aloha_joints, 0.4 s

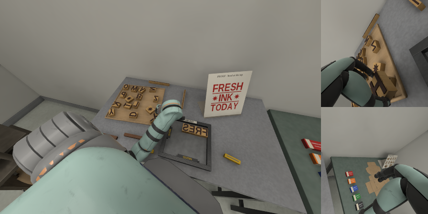R joints 154 78 -109 95 -128 131 -153, 399 -305 1459, 0 0 -100, 77 -64 0, 81, tips 13 -10 103, 18 89 104, 3 90 105. L joints 6 -2 -14 126 19 -158 97, 330 264 960, -25 24 -94, -67 -74 0, 30, tips 13 -10 104, 13 -67 105, 5 -38 53. Torso joints 349. Base. Head 35 50. Camera 72 43 1473, 50 37 -78, 58 -81 -2
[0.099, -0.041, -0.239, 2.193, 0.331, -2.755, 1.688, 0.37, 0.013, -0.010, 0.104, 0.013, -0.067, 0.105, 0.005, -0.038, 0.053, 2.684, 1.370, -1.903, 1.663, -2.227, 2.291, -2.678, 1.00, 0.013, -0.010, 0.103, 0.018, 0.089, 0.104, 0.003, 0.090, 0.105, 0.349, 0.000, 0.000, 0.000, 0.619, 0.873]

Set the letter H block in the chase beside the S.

[0.169, 0.006, -0.463, 2.094, 0.395, -2.683, 1.685, 0.18, 0.014, -0.028, 0.102, 0.014, -0.050, 0.102, 0.005, -0.038, 0.053, 2.685, 1.370, -1.904, 1.662, -2.227, 2.292, -2.680, 1.00, 0.013, -0.010, 0.103, 0.018, 0.089, 0.104, 0.003, 0.090, 0.105, 0.348, 0.000, 0.000, 0.000, 0.618, 0.872]
